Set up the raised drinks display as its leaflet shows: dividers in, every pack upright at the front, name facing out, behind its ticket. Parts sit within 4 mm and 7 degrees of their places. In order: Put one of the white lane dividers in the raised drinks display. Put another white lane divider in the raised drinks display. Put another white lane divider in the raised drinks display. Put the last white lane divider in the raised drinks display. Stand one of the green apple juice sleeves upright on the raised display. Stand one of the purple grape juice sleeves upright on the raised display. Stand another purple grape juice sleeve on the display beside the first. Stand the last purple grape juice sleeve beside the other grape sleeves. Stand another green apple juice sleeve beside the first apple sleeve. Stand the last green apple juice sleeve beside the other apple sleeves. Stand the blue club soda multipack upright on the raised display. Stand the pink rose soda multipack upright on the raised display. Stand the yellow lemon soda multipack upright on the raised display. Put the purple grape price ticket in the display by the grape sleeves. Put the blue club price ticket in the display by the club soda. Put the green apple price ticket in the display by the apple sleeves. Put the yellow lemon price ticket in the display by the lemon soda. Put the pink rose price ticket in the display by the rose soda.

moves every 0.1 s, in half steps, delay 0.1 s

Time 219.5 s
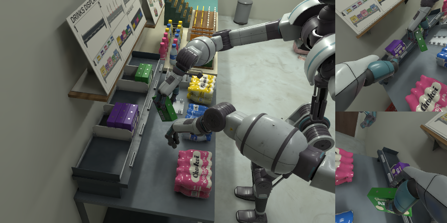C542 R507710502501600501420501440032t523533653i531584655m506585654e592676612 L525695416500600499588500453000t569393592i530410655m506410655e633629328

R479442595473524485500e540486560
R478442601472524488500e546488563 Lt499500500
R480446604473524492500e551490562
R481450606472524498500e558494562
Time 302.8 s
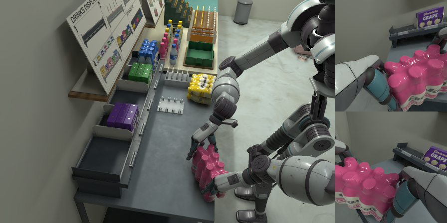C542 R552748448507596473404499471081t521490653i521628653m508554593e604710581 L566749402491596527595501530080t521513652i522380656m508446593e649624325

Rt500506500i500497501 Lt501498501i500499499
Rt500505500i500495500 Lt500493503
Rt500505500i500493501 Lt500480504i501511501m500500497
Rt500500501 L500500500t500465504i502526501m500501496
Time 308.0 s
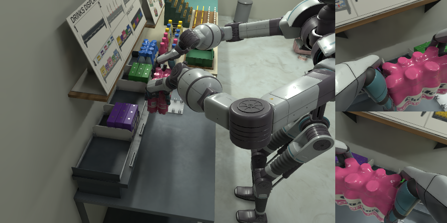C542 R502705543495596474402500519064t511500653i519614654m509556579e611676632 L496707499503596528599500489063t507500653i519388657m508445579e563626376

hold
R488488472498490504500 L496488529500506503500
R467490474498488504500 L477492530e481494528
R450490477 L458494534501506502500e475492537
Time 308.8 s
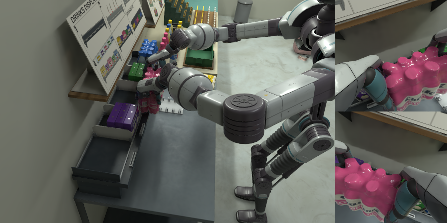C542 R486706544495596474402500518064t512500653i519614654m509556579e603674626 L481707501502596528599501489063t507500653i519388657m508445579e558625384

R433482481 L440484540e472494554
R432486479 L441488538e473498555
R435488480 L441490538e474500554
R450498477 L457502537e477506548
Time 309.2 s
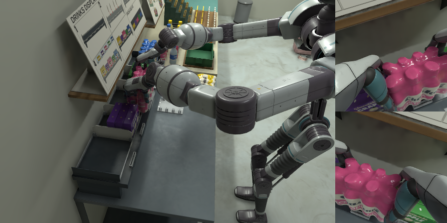C542 R471706547495596474402500518064t512500653i519614655m509556579e595672619 L466708503503596528599500489063t508500653i519388657m508445579e554625393

R472516473 L480518534e483514539
R489520471 L497522531
R499510471499492506500 L507512531
R507508468 L513510530
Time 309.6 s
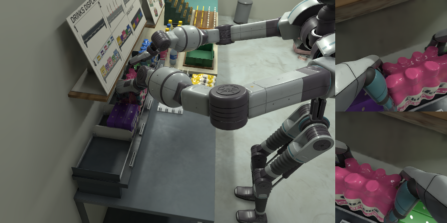C542 R465712548495596474402500518064t512500653i519614655m509556579e593674616 L460714504502596528599501489063t508500653i519388657m508445579e552629397

R508508470 L516510526
R507496478 L511498519
R505496487 L508500511
R505496497 L506498501
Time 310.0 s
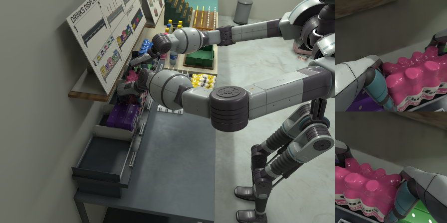C542 R466715548494596474402499517064t513500653i519614654m508556579e595675616 L460716504502596529599502488063t509500654i519388657m508445579e553631396

R504496502 L504498495
R506496501 L503498498t509467502
R504494499
Rt502537499 Lt504467501
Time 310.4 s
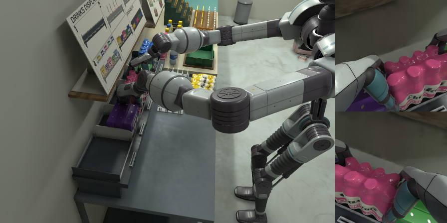C542 R467715549495596473401499515064t518500654i520614655m508556578e595675617 L461716502502596528599502487062t515499655i521389657m508445579e553631395

hold
hold
R500494493 L503498508
R499494488 L504498512t503468501e496494508
R499494484 L504498517
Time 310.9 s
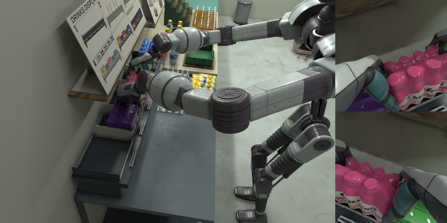C542 R466715548494596473401499515064t517500654i520614655m508556578e595675617 L461716502502596528599502487062t513499655i520388657m508445579e553630396

R499494481 L505498521
R497492482 L505494521
R496488483498494501500 L504492519500500500500t510467502
R496492483t507538500 L504494519
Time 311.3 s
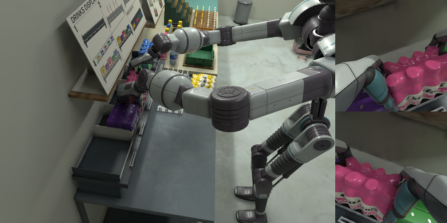C542 R466715548495596474401499516064t515500654i519614655m508556578e594675616 L461716503502596528599501488062t510499654i519389657m508445579e552630396

R494494485 L504498519
R498496487e498492501 L503498515
R500496493 L501498509
R500496497500494503500 L502498503
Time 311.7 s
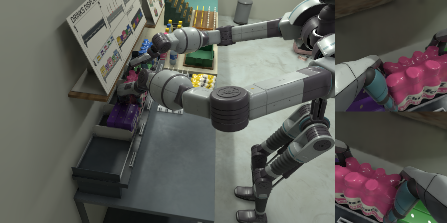C542 R466715548495596474401499515064t515500654i519614655m508556578e594674617 L461716503502596528599501489062t511499654i519389657m508445579e552630396

R501496502 L501498502
L501498502
R500494500498498501500
Rt502538499
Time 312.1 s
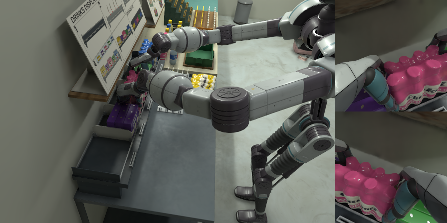C542 R466715549495596473401498514064t518500654i520614655m508556578e595674617 L460716502502596528599502488062t515499655i521389657m508445579e553630396

Lt505467501
R500494497t501528501i503470500 Lt503475502i502523501
Rt500509501i501490501 Lt501492501i501508501
Rt500499500i501500500 Lt500501500i500500501
Ri501500500 Li500499500
Rt501499500i501500500 Lt501500500
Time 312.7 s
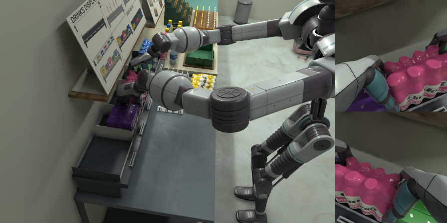C542 R466715549495596473401498514068t518498654i520616654m508556578e595674617 L460716503502596528599502488066t514502654i521387657m508445579e553630396

Ri500500501 Lt501500500i500500501
Rt501498501i500502501 Lt501502500i500499500
Rt502492499i501507500m500499504 Lt504506499i501493498m500501504
Rt503489497i502513497m500500507 Lt506510498i501489497m500501508
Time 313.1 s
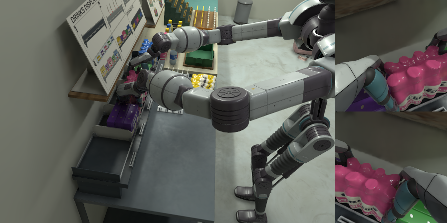C542 R466714548494596473401498513073t519495654i520620655m508555579e595674617 L460716503502596528599501488071t515505654i520383656m508445580e553630396

Rt503492498m500501509 Lt508510498i502485496m500502509
Ri501506499m500500508 Lt505507498i502485495m500500508
Rm500499506 Lt502502500i501490497m500500506
Rm500499505 Li500498499m500499504
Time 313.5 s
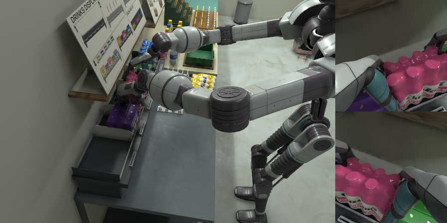C542 R466714549494596473401498513086t521486652i522631652m508555589e595674617 L461716503502596528599501488085t522514652i523370653m508446590e553630396

Li499500500
Rm500500502
Lm500500501
hold
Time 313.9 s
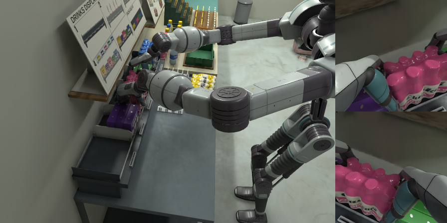C542 R466714548494596473401498513085t521486652i522628653m508554593e595674617 L461716503502596528599501488085t522513652i522371653m508446593e553630396

Lt500501500
hold
hold
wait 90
R500480507 L500480493
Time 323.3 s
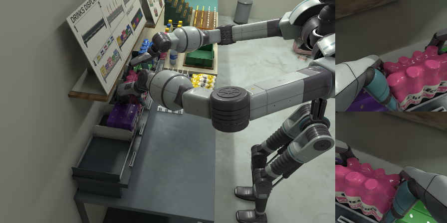C542 R466714548494596473401498513085t521486652i522628653m508554593e595674617 L461716503502596528599501488086t522514652i522371653m508446593e553630396

R503460518 L500458483e506474481
R513444532 L504442463e515464465
R530450540 L519446450500500500500e523468450
R561462528 L552460456e531476437
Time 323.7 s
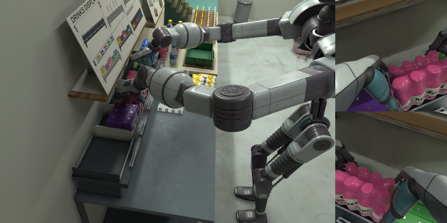C542 R468706553494596473401498513085t521486652i522628653m508554593e597670623 L461707498502596528599502488086t522514652i522371653m508446593e556624389

R591476508 L586478469500500500500e538486432
R606486494 L604488478e541494433
R610486489 L609486482e541494437
R610492487 L611490484e540496443
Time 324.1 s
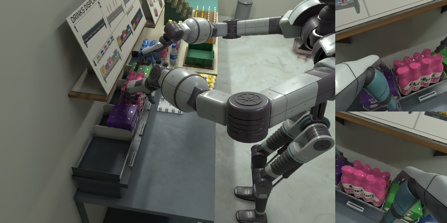C542 R487700555493596473401497513085t521486652i522628653m508554593e610671635 L479702491501596529599503488086t522514652i522370653m508446593e564622374

R607492489 L608494488e538498449
R604492503498498494500 L604504506500504493500e526502467
R599494523496498491500 L597514527500508490500e509504491
R590498552495498489500 L584524554501510487500e487508516
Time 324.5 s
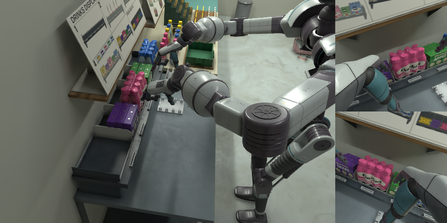C542 R510698554495596473401498513085t521486652i522628653m508554593e624669645 L502701490503596529599501487086t522514652i522371653m508446593e570623367

R582510572494498485500 L576536574501510484500e470514538
R578518580492498486500 L572540582501510484500e464520547
R576518581494498487500 L570534580501510487500e465520551
R578524577495498489500 L574538578501510487500e464524557
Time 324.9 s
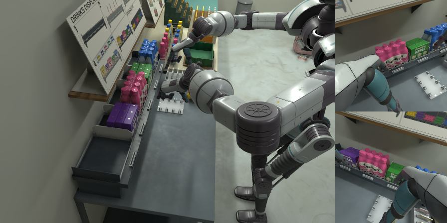C542 R528700569502595469401507512085t521486652i522628653m508554593e644660657 L519708505514595529598492480086t522514652i522370653m508446593e564627376

R577524576495498489500 L574536578500508490500e464526560
R577528578495498489500 L574536578500508490500e466528563
R575532579495498489500 L574538578500508490500e467532564
R575534577496498491500 L571538577500508490500e469534568
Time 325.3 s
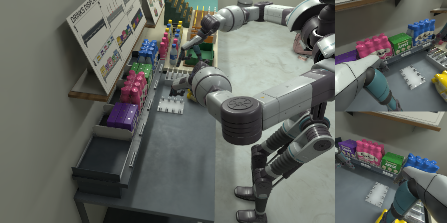C542 R544706585510594466402514510085t521486652i522628653m508554593e664647665 L536716522523593528595484474086t522514652i522370653m508446593e556633389

R575536577496498491500 L571538577500508490500e472536571
R574536575494498492500 L572534579502508489500e474536574
R574538575494500492500 L574536578501508487500e476538578
R574542575495500489500 L573538576499508488500e480540580
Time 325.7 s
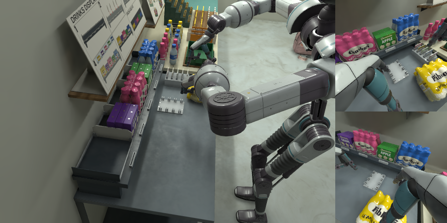C542 R561714601516592464402520508085t521486652i522628653m508554593e681632668 L551724538532591527592477468086t522514652i522370653m508446593e550641405

R573542573495498489500 L568534577500508490500e484536579
R572544572496498491500 L561532570500508490500e490532573
R570548568496500491500 L554530557499508488500e492528562
R560544561496500491500 L543520544500508490500e496520547
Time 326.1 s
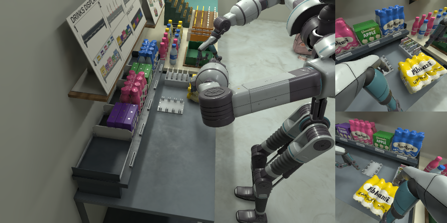C542 R577723616522589461404527507085t521486652i522628653m508554593e690619668 L566731554541588524588469463086t522514652i522370653m508446593e548647421

R550542551496498491500 L529516531500506493500e497516534
R535534536497498492500 L514506517e500508517
R527528525497498492500 Le501504504
R515514514 L499500498502500499500
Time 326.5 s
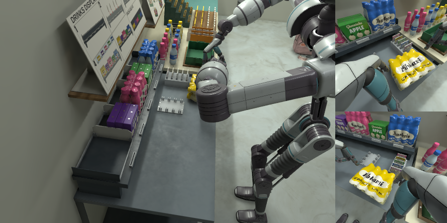C542 R586731626528587459406533505085t521486652i522628653m508554593e691617668 L572734559546586522585465460086t522514652i522371653m508446593e547650426

L499502498
hold
hold
hold
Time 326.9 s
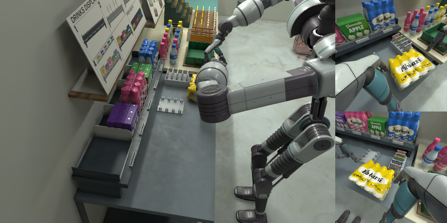C542 R588732627529586458406534505085t521486652i522628653m508554593e691617668 L571734559546586522585465460086t522514652i522370653m508446593e547650425

hold
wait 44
R500504500 L500504500
R499520498501502502500 L502520499
R498540497 L503540498500500503500
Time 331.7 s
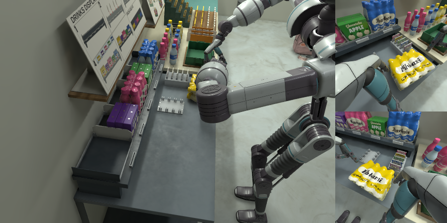C542 R588733627529586459406534505085t521486652i522628653m508554593e691618668 L571734559546586523585465460086t522514652i522370653m508446593e548651425

R499558496 L503558498e506534505
R499570498 L500568500e509536509
R502574499 L500574500e513542508
R499570496 L502568503e514542510
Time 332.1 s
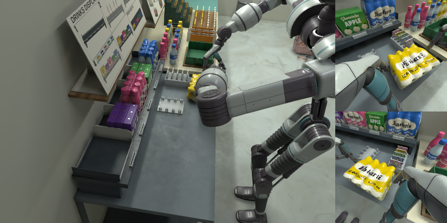C542 R587746627529586458406534505085t521486652i522628653m508555593e687627668 L572747559545586522585466460086t522514652i522370653m508446593e550659427

R498552487 L506552513e510536518
R497530475 L509530523
R495512469 L511512529
R496504463 L511504529
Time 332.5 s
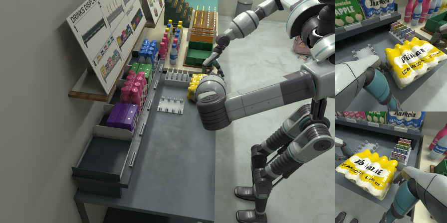C542 R587755624528587459406534506084t521486652i519628653m508554593e685633668 L573757562545586522585466460085t522514652i519371653m508446593e551665431

R496502452 L507500507i505498500
R491504435497496500500i506502500 L505500482i506497500e500494478
R489504418i507502500 L499500460i507497500e499486457
R488504406i508502501 L498500448e503484444
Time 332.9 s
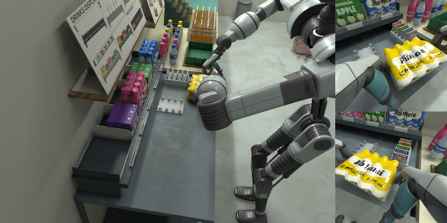C542 R586755618526588460406533512085t521486652i517629652m508554593e684634668 L573757559543587523587466464085t522514652i517372653m508446593e552664427

R487502402 L498500441i509498500e507482439
R489502403i509503500 L498500441e507480439
R489504403i511499502 L498500445i510500501e506480442
R487502404 L499498450i511497500e507480447
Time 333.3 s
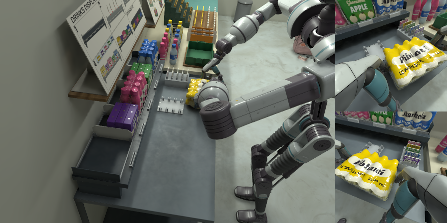C542 R583755603526588460407533513088t521486652i517634650m508554593e681641667 L570757544543587523587467464084t522514652i518373653m508446593e554662413

R479492417i512494504 L492488467i512495500
R471480435i513492505 L482476488i513493499
R465470454i514492504 L476466514505512497500i514492499
R462462466i515493504 L476458532
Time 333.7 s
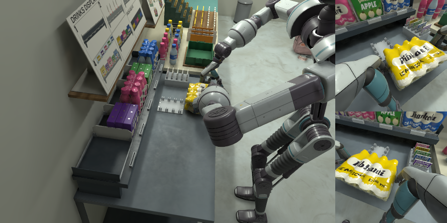C542 R579754593527587460407535514087t521487652i517633651m508554593e677647666 L566756535544587522587465466085t522514652i517372652m508446593e554657406

R463464472i516492504 L479458539i516496500
R462466470i516492505 L481462540e483466521
R459468470i517491505 L480462538i518504503
R459468470i518492505 L481464540i519505504
